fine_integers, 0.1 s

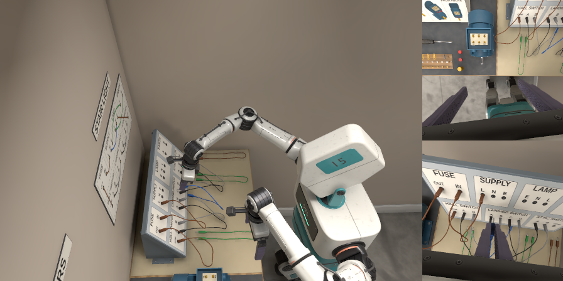R 586 -293 1070, 25 -3 -97, -15 -99 0, 10. L 365 74 1229, 0 0 -100, 0 -100 0, 128. Base. Camera 580 608 2427, -9 -64 -76, -99 17 -2
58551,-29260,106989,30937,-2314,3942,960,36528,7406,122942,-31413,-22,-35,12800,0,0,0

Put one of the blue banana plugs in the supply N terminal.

62565,-29115,105072,30897,-2264,3968,0,36544,7436,122904,-31425,-26,-11,12800,-1,-2,-1
